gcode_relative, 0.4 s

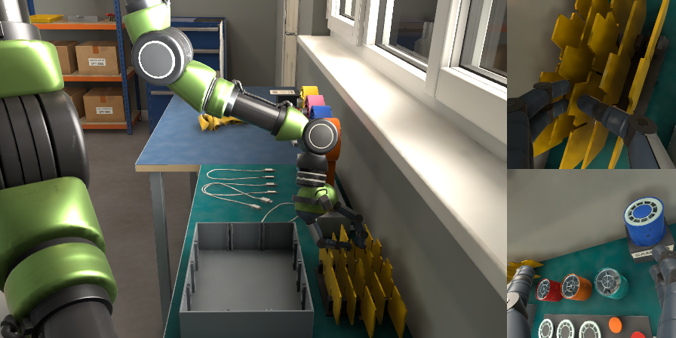R 469 -440 199, 77 31 -55, 6 -90 -43, 126, tips 0 -75 146, 12 74 147, -12 74 147. L 544 86 77, 53 -34 -78, -85 -21 -48, 8, tips 0 -6 137, 12 -31 147, -12 -31 147. Base. Camera 335 -695 592, 2 92 -40, 100 -2 1

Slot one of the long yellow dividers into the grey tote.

T2 G91 G1 X-1.1 Y-0.5 Z1.2 A0.0 B0.0 C0.0 S7.7
